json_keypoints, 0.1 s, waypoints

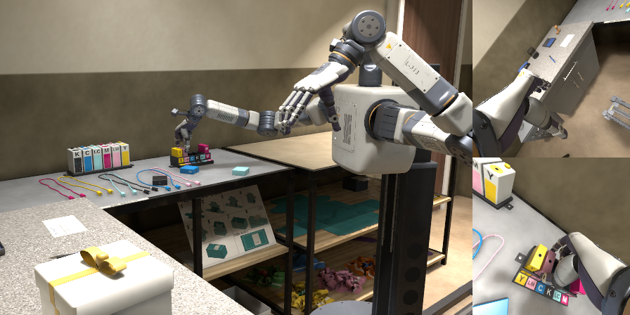R 621 -551 75, 2 1 -100, 44 -90 0, 31, tips 15 15 124, 16 77 125, 7 45 63, -10 43 56, -22 42 51. L 420 460 315, 0 0 -100, -100 0 0, 96, tips 15 12 123, 21 -106 124, 4 -106 125, -13 -107 122, -28 -104 102. Base. Camera 753 1340 458, -19 -96 -22, -98 19 0
{"right": {"points": [617.9, -551.8, 194.6, 609.3, -527.8, 74.6, 631.8, -573.5, 74.7], "thumb": [15.5, 15.0, 124.4], "index": [16.0, 76.9, 125.2], "middle": [6.6, 44.9, 63.0], "ring": [-9.7, 43.3, 55.7], "little": [-21.8, 41.6, 50.6]}, "left": {"points": [420.5, 460.3, 435.2, 362.4, 460.2, 315.2, 478.4, 460.3, 315.2], "thumb": [15.1, 12.0, 123.1], "index": [21.1, -105.7, 124.2], "middle": [4.0, -106.2, 125.3], "ring": [-12.5, -106.9, 121.6], "little": [-28.1, -104.4, 102.2]}, "base": [0.0, 0.0, 0.000]}

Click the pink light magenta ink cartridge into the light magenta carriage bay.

{"right": {"points": [617.6, -552.4, 196.2, 612.6, -534.6, 76.2, 629.0, -567.7, 76.3], "thumb": [15.9, 22.9, 122.9], "index": [16.5, 68.8, 123.7], "middle": [6.5, 44.9, 62.9], "ring": [-9.8, 43.4, 55.6], "little": [-21.5, 41.6, 50.5]}, "left": {"points": [420.6, 460.3, 434.7, 362.5, 460.2, 314.8, 478.5, 460.3, 314.7]}, "base": [0.3, 0.0, 0.000]}
